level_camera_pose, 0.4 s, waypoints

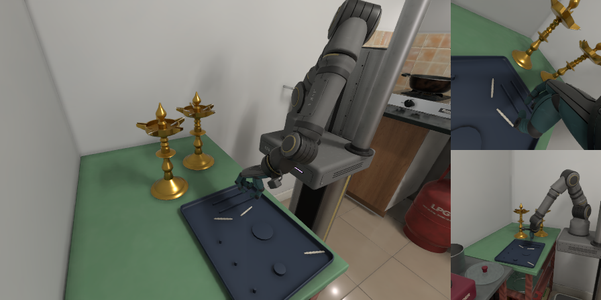R 80 400 463, -3 100 -3, -76 0 64, 6, tips 15 26 90, 15 53 92, 6 36 63. Base. Camera 467, 2 48 88, 100 -4 0
R520600366497600497424500564006t500500500i500500500m500500500 B500500500

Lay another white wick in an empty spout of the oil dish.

R523609367500600500428500570006
